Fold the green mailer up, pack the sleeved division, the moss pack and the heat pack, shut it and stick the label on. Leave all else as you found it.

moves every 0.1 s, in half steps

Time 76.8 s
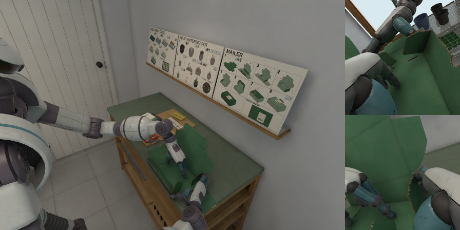C534 R518711406455552572582493557119t518459634i529661629m506652640e440687272 L505712432502600499432502573081t523514650i522379655m509445593e381674477

Rt503513509m500489509 Li498510502
R497508508t503514509m500500499 Li499509501
hold
Li499508501
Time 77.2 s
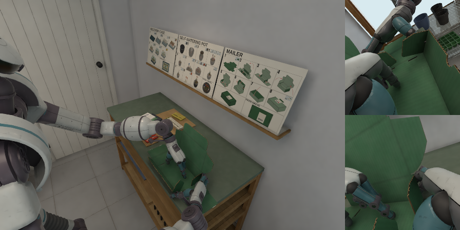C534 R518710405454553572582493557119t518464639i530661629m506650642e440686272 L505712432502600499432502573081t523514650i522379655m509445593e381674477

Rt503508506i500496503m500493503 Li499509502
Rt503501499m500492504 Li499510502
Rt503500498 Li499509501
hold
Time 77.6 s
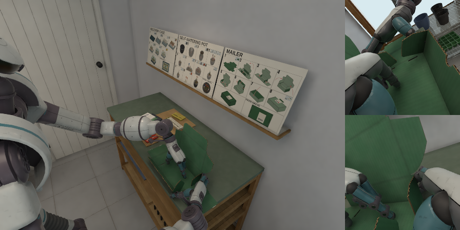C534 R518710405455553572582493557119t519463637i529659630m506648644e440687272 L505712432502600499432502573081t523514650i522379655m509445593e381674477

Rt503504502m500496502
hold
Li498510502
Rt503506504i500496503m500495502
Rt502504503i500497502m500496501
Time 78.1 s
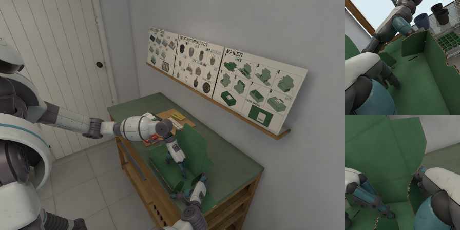C534 R518710405455553572582492557119t519463637i529659630m505648644e440687272 L505712432502600499432502573081t523514650i522379655m509445593e381674477

Rt501501501i500499501m500499501 Li499510502
Rt500499499i500501500m500501500
Rm500501499
Rt501500499i500499500 Li498509501
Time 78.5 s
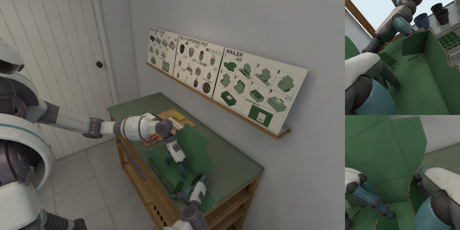C534 R518711406455553572582492556119t517461635i529661629m505650644e439687272 L505712432502600499432502573081t523514650i522379655m509445593e381674477

Rm500501498
Rt502498497m500503497
Rt503495495i501498502m500507493 Li499509502
Rt505494496m501507492 Li499510502
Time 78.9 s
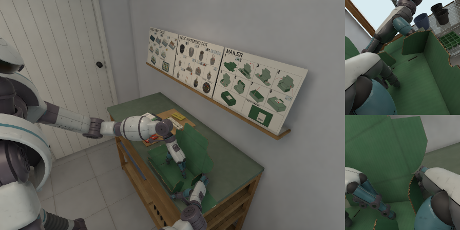C534 R518711406455553572582493557119t517458631i529661628m505653640e440687272 L505712432502600499432502573081t523513650i522379655m509445593e381674477

Rt506502502m501498501
R500506504t505507508i501498502m500490508 Li499509501
R499504502t504512511m500488510
Rt503511510m500488509
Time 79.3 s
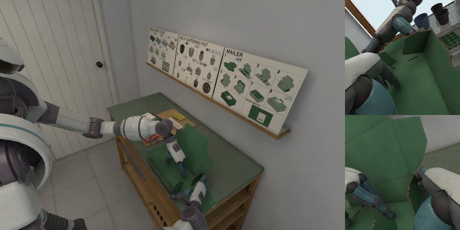C534 R518711405455553572582492557119t518460635i529661629m506649643e439687272 L505712432502600499432502573081t523514650i522379655m509445593e381674477

Rt503512509m500500499
Rt503513508 Li499511502
hold
Rt504508506i501497502m500494502
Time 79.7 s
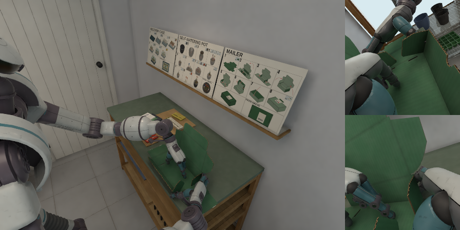C534 R518710405454553572582493557119t518466640i529661629m505651642e440687272 L505712432502600499432502573081t523514650i522379655m509445593e381674477

Rt503500498i501495503m500492503 Li498510502
hold
Ri500497502m501494502 Li498509501
Rt502504503m501496502
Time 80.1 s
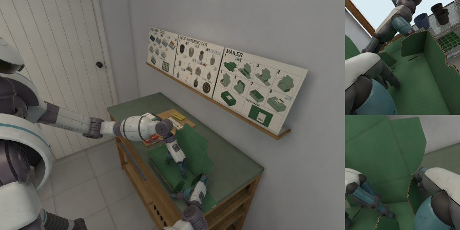C534 R518710405455553572582493557119t519463636i529658630m505648643e440687272 L505712432502600499432502573081t523514650i522379655m509445593e381674477

hold
Rt503506504i501497503m500495502 Li499509502
hold
Li499510502
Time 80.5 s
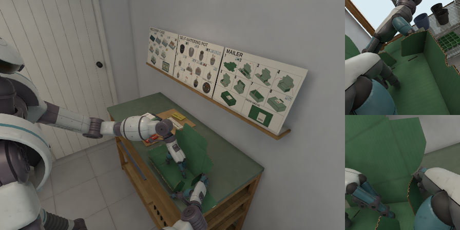C534 R518710405455553572582492556119t519465638i529659631m505648643e439687272 L505712432502600499432502573081t523514650i522379655m509445593e381674477

Li499509501
Rt502504502i500497502
Rt501502501i500499501m500498501 Li498508501
Rt500500499i500501500m500501500 Li498509502
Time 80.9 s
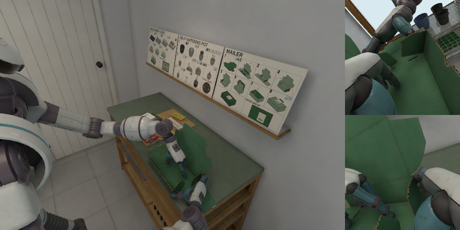C534 R518710405455553572582492556119t519465638i529658631m505648643e439687272 L505712432502600499432502573081t523514650i522379655m509445593e381674477

Li499510502
R498508506m500501499 Li499509501
Rt501500500m500500499
Rt502499498i501498501m500501497 Li499508501
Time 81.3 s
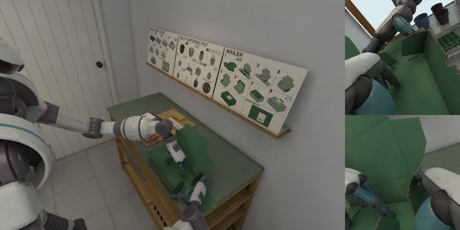C534 R518710405455553572582493556119t517463636i529661630m505650642e439687272 L505712432502600499432502573081t523514650i522379655m509445593e381674477

Rt502494495i501497501m500503496 Li499511502
Rt504493494m501509490 Li499512503
Rt506497498i501498501m501508493
Rt505504506i501499501m500494506 Li499509501
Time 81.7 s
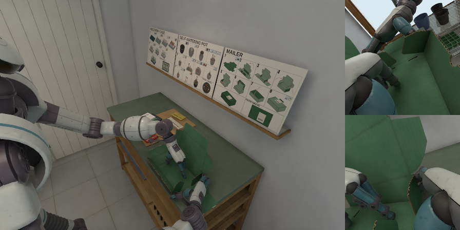C534 R518711406455553572582493556119t518457631i529660629m506658634e439687272 L505712432502600499432502573081t523513650i522379655m509445593e381674477

R501504503t503510510m500488511 Li499508501
Rt503512510i501499501m500487510 Li498507501
R501504503t503513509 Li498507501
Rt503513508m500500499
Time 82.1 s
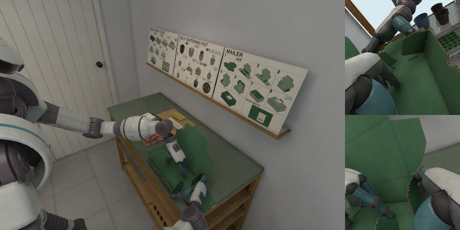C534 R518710405455553572582493557119t519463638i529660630m506649644e440687272 L505712432502600499432502573081t523513650i522379655m509445593e381674477

hold
Rt503506505m500496501 Li499506501
Rt503500500i501496503m500492503
Rt502498497
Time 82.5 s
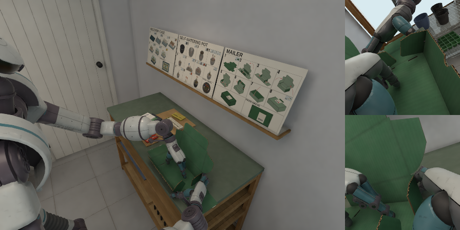C534 R518710405454553572582493557119t519466640i529660630m505650643e440686272 L505712432502600499432502573081t523513650i522378655m509445593e381674477

Rt502500498 Lt503496501i499507501
Rt502503501m501495502
Rt502505503
Rt502506504 Li498508502
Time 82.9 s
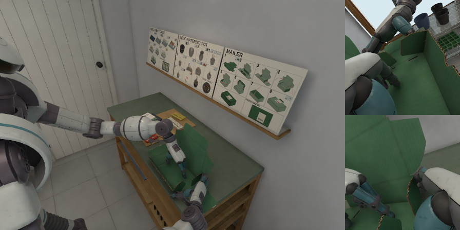C534 R519710405455553572582493556119t519464638i529659631m506648644e440687272 L505712432502600499432502573081t523513651i522379655m509445593e381674477

Li498509502
Rt502506503i500497502m500494502 Li498508501
Rt502506504i500496503m500493502
Rt502507504m500492502 Li498506501
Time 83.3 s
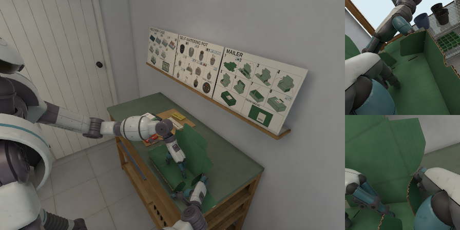C534 R518710405455553572582493556119t519466638i529658631m506648644e440687272 L505712432502600499432502573081t523513651i522379655m509445593e381674477

Li499506501
R503506507t501507504i500496502
R505506508t501507504m501492502
R507504507t501508505m501492503
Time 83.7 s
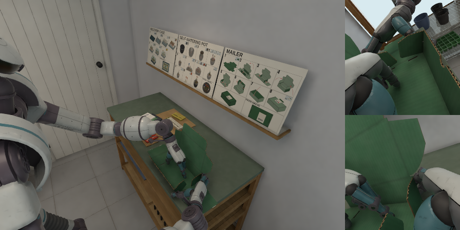C534 R519710405455553572582493557119t519468640i529655633m505646644e440687272 L505712432502600499432502573081t523513651i522379655m509445593e381674477

R506504506i501498502 Li499507501
R507502507t501508504i501497502m501493502
R507502507t500508504i501496502m501492502
R508502505t499508504i501495503m501492503 Li499509502
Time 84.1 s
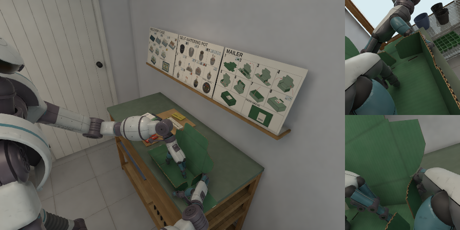C534 R520710406455553572583493556119t520473643i529653634m506643645e441687273 L505712432502600499432502573081t523513651i522378655m509445593e381674477

R508502505t499510504i501495504m501491503
R507502504t499511505
Rt500512505i501496503m501492503 Li499508501
Rt500513505i501495503m501492503
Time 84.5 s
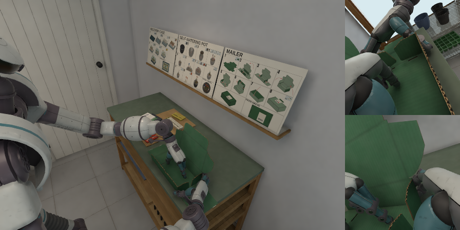C534 R521709406456553573583493556119t519475645i529650637m506640647e441687273 L505712432502600499431502573081t523513651i522379655m509445593e381674477

Rt500514505i501495504m501491503
Rt500515505i501494504m501489503
Rt500516505i501493504m501488503 Li499510502
Rt500516505i500493504m500488504
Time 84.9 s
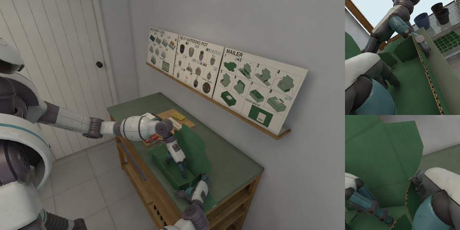C534 R521709406456553573583493555119t519480647i529645640m506638649e441687273 L505712432502600499431502573081t523513651i522378655m509445593e381674477

Rt500517504i500494503m500487503
R504504505m500487504 Li499509502
R502504504t500514504i500498502m501486504
R503504502i500500501
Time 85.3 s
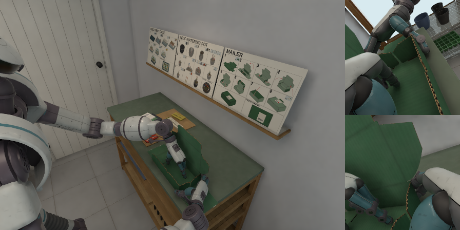C534 R521709406457553573583492555119t519483648i529641643m506637651e441687273 L505712432502600499431502573081t523513651i521379655m509445593e381674477

Rm501485503 Li500508501
R502504504t500514503i501499501m501485503 Li500507501
hold
Rm500484504 Li500507501
hold
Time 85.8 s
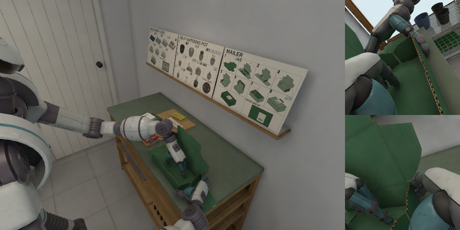C534 R521709406457553573583492555119t519482648i530641644m506637652e440687273 L505712432502600499431502573081t523513651i522378655m509445593e381674477

hold
Li500509502
Li500508502
L497530505501496503500t501489504i500511503
L486496517498484499500t499485504i500508501
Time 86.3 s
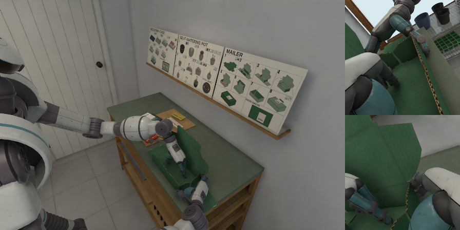C534 R521709406457553573583492555119t519483648i530641644m506637652e440687273 L505712432501600499431502572079t522512652i521379655m509445593e381674477

L473456535493472496500t499482503i500509500
L466428542490466494500t500486501i500507499
L465418539486466496500t500493499i500504499
L466440530483466504500t500493499i500507499
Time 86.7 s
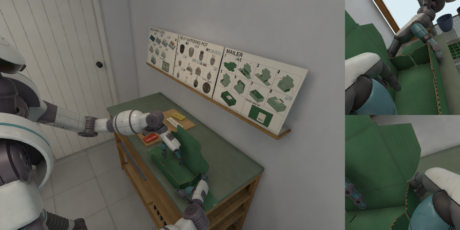C534 R521709407456553573583492556119t520483648i530641644m506637652e441687273 L499698440505600492416509554055t522494654i522391655m509445593e370675482

L472460529480466509500t500492499i500509499
L474474529478468512500t500490500i500510500
L474476529477468514500t500489500i500510500
L473476528477468514500t499489500i500510500
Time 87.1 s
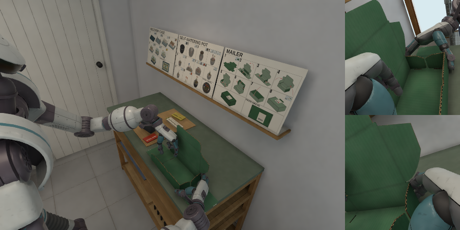C534 R521709406456553572582492556119t520483648i530641644m506637652e441686273 L493691445501597478405508532037t522482653i522403655m509445593e363676483

L471476527477468514500t499491500i500510500
L473478528477470514500t499492500i500505500
L474478526478470512500t500498500i500504500
L471486527477468509500t500497500i500502500
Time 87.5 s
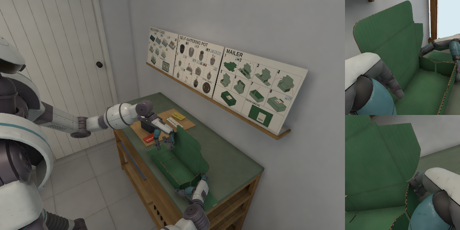C534 R521709406456553572582492556119t520483648i530641644m507637652e441686273 L487686450500593462400503509026t521474653i522410655m509445593e357677484

L468494524477466506500t501496499i501508499m500500499
L464506522479466503500t501500500i500501500m500501500
L462516518481466497500t501500500m500501500
L460520517480466494500t500501500m500500501
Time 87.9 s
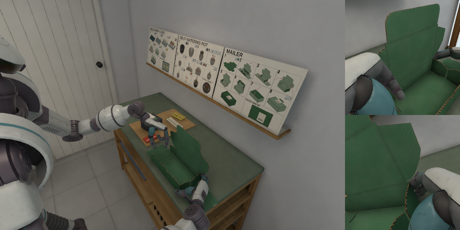C534 R521709406456553573582492556119t520483648i530641644m507637652e441686273 L480687454510586450401503484023t522472653i522413655m509446593e344681480

L460520517480466494500
L460520517480464494500
L460522517480464494500
L463524514482466495500
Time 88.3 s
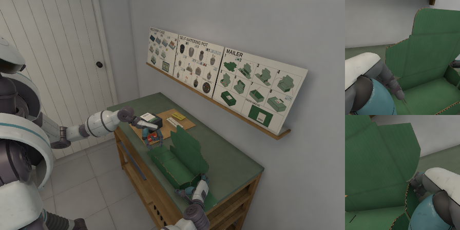C534 R521709406456553573582492556119t520483648i530641644m507637652e441686273 L473690458527577443408503460023t522472653i522412655m509446593e327687471

L467524510482468495500
L479534499485474497500
Rt498514504i499499501m500483503 L493544488489482498500
L514550478496490500500
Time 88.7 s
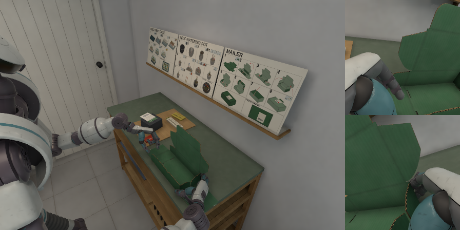C534 R521709406456553573582492556119t520483648i530642644m507637652e441686273 L470697457539571441416500445023t522472653i522412655m509446593e318692460

Rt498516503i499498501m500482503 L530552476498496499500
L548538488
L561524501
L572510503
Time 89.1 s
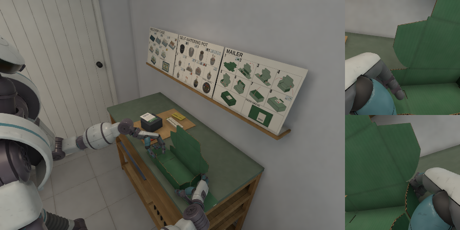C534 R521709406456553573583492556119t520483648i529641644m507637652e441687273 L480704455539570441417500445024t521473653i522412655m509446593e325695455

L574506495
L567504474t500498501
L555500459
L533500464
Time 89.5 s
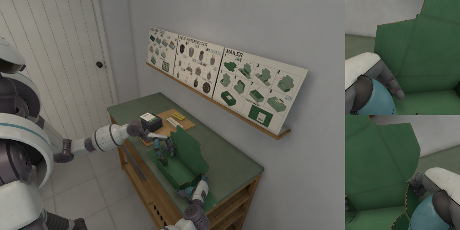C534 R521709406456553573583492556119t519483648i529641644m508637652e441686273 L493704450539570441416500445023t520472654i522412655m509446593e338697453

L508500491
Rt499516504i500498501m498481503 L480498535t502499500e484494511
L461494572
L453488596t501500499
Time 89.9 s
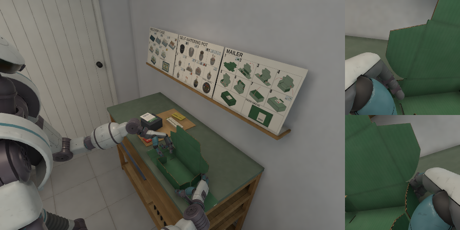C534 R521709406456553573582492556119t519482648i529641644m507637653e441686273 L488703458539571441417501445022t522471654i522412655m509446593e336696455

L455486599t500501499
L479486591
L509486582
L542496553
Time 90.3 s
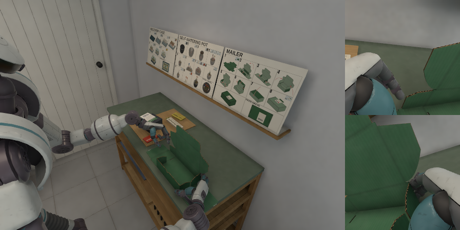C534 R521709406456553573583492556119t519482648i529641644m507636653e441686273 L486700476540570441417501445023t522472653i522412655m509446593e333691466

L559504526
Rt499518504m499483503 L557514485
L543518456
L513518439
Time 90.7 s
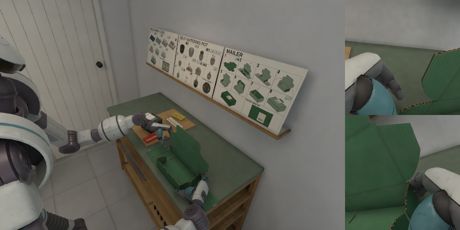C534 R521709406456553573583492556119t520482648i529641645m507637653e441686273 L496703473539570441416500445023t522472653i522412655m509446593e343691466

L489514436
L473508435
L469504430
L484500428
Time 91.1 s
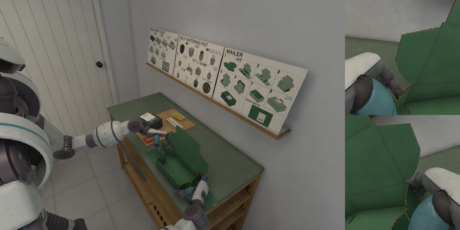C534 R521709406456553572582492556119t519483648i529641645m507637653e441686273 L491704460540571442417501444024t522472653i522410655m509446593e338694458

L505502425
Rt501519504m498482503 L527504425
L538504427i501504500
L534504448t500501501
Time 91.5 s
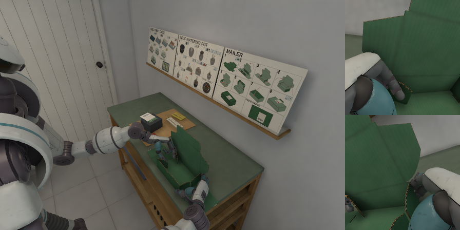C534 R521709406456553573583492556119t520483648i529641644m506637653e441686273 L496705445540571441417500444022t521471653i522413655m509446593e341698449

L524502466
L513502484
L506500494i499499499
Li499498500
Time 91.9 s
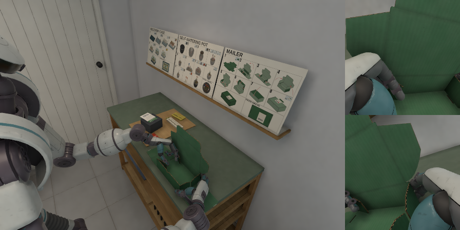C534 R521709406456553573583492556119t520483648i529641644m506637653e441686273 L498705442539571441417500445022t521472654i523414654m509446593e344699447

hold
Rt498518504i501498501 Lt501501500
Li500498500
hold
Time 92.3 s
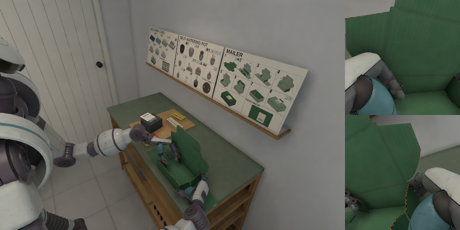C534 R521709406456553573583492556119t520483648i529641644m506637653e441686273 L498705442539571441417500445023t521472653i522412655m509446593e344699447

L502502501
Li499498500
hold
hold
Lt500503500i499496500
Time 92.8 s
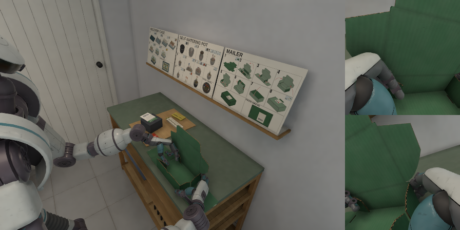C534 R521709406456553573583492556119t520483648i529641644m506637653e441686273 L498705442539571441417500445024t521473653i522411655m509446593e344699447

Lt501507500i499492500
Lt501512499i499488499
Lt501514499i499487499
Lt500511499i499489499
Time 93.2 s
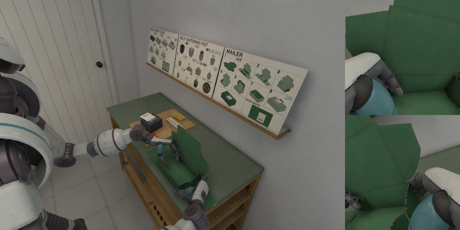C534 R521709406456553573583492555119t521483649i529641644m506637653e441686273 L498705442539571441417500445038t522482653i521403654m509446593e344699447

L501500503t499508500i499491500
hold
Lt499504500
hold
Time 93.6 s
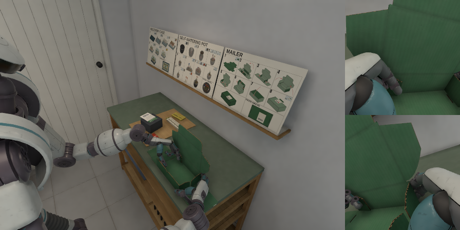C534 R521709406457553573583492555119t521482648i529642644m506637653e441686273 L498705442539571441417500445044t522487653i521399654m509446593e344699447

Lt500495500i501503500m500500499
Rt496520504m499482503 Lt500490500i501508500m500500496
L497494505t500487499i501511499
L485472516t500492500m500500496
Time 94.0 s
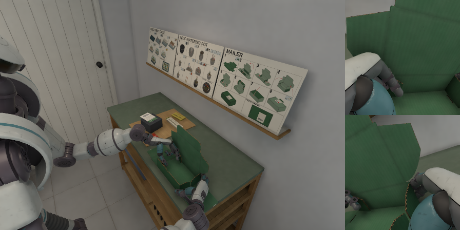C534 R521709406456553573583492555119t520483649i529641644m506637653e441686273 L498705443539571441417500445031t522477653i522407654m509446590e344699447

L472452529t500499500i500501500m500500496
L462442537t500504501i500496501m500500496
L463448536502504501500t500505500i500495501m500500496
L467460536506512502500t499502501i499497501m500500501
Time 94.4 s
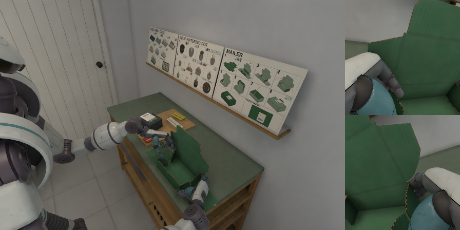C534 R521709406456553573583492556119t519483649i530641644m507637653e441686273 L491694449539571442417501445031t522477653i522406654m509446585e340696453

Rt499518504m499481503 L473470535508520503500t499504500i499496500m500500507
L479484532509524504500t500505500i500496500
L490494520506518502500i500496500m500500505
hold
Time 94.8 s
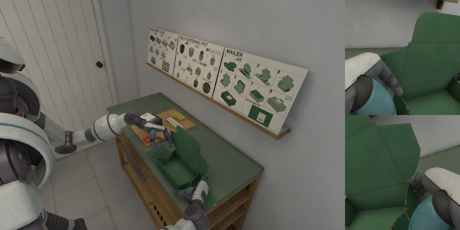C534 R521709406456553573583492556119t519483649i530641644m507637653e441686273 L486690455530575441410503457038t521482653i522402655m509446592e338691466

hold
L502500501
R500500500500500500500 L500500500
hold
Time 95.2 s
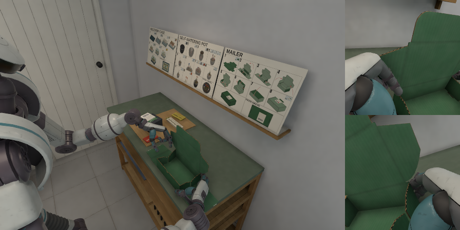C534 R521709406456553573583492556119t519483649i530641644m507637653e441686273 L486690455530575441410503457039t521483653i521401655m509446593e338691466

hold
hold
hold
L498500506503506502500
L495500511508514503500
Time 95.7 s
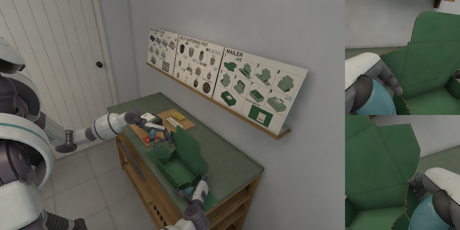C534 R521709406456553573583492556119t519483649i529641645m506637653e441686273 L486690455528576441409503460039t521483653i521401655m509446593e338690467

Rt500518504 L490498522511524502500
L486498529512532503500
L483496534515536503500
L483496534517536504500
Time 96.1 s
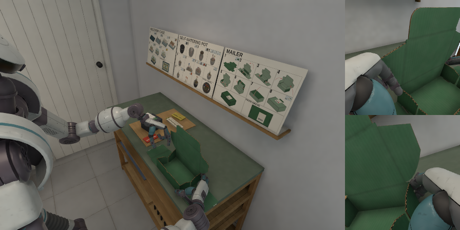C534 R521709406456553573583492556119t520483649i529641645m506637653e441686273 L482690461514582445402504481039t521483653i521401655m509446593e340683478

L483496534517536504500
L484496532516536505500
L481496533514536504500
L482496531515536503500
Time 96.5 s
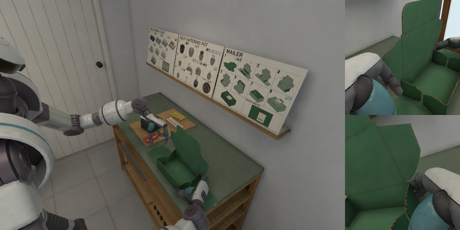C534 R521709406456553573583492556119t520483649i529641645m506637653e441686273 L478689468499588453400502506039t521483653i521401655m509446593e344675487

L487500527516534498500
L490506522517532492500
L495514516515528484500
L499520513516526479500
